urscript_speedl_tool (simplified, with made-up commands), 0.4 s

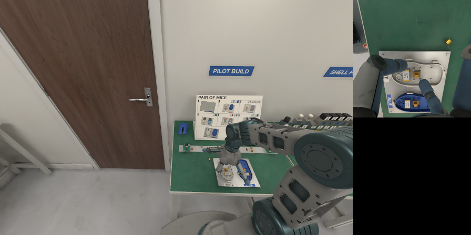R 241 642 367, 0 100 0, 73 0 69, 37, tips 0 -25 158, 124 0 138, 0 32 158, -124 0 138. Base. Camera 708, 0 64 76, 100 0 0

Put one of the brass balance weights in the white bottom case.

speedl(in_tool([0.000, 0.000, 0.000, 0.00, 0.00, 0.00]), a=5)
rq_move(219)
set_thumb([0.000, 0.016, 0.000])
set_index([0.000, 0.000, 0.000])
set_middle([0.000, -0.014, 0.000])
set_ring([0.000, 0.000, 0.000])
set_base([0.000, 0.000, 0.000])
